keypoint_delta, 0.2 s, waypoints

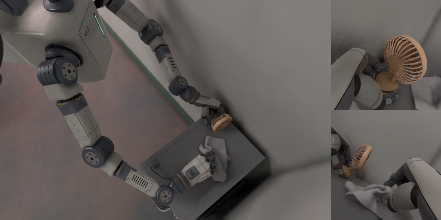R 111 810 153, 62 64 45, 54 -76 35, 0, tips 16 37 125, 16 56 127, 6 45 63, -11 43 56, -22 42 51. L 148 840 285, 25 63 -73, -96 7 -26, 21, tips 17 -22 124, 15 -72 125, 6 -45 63, -10 -43 56, -22 -41 51. Camera 855, -7 92 39, 100 7 0

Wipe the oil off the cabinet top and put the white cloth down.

Rt504542477i509457474m500500500r500500500l500500500 L500502500514499504486501496t502466488i505533488m500500500r500500500l501501501
